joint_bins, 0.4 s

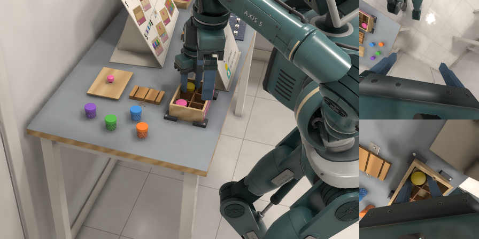R joints 100 72 -119 132 -102 73 123, 323 -278 49, 1 0 -100, -88 -47 -1, 40. L joints -20 138 56 98 140 -103 46, 352 223 440, 0 0 -100, 0 100 0, 110. Torso joints 364. Base. Camera 470 1058 1024, -7 -77 -64, -100 4 5

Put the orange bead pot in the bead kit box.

132 130 132 130 134 134 127 113 128 128 128 128 128 128 128 255 128 128 128 128
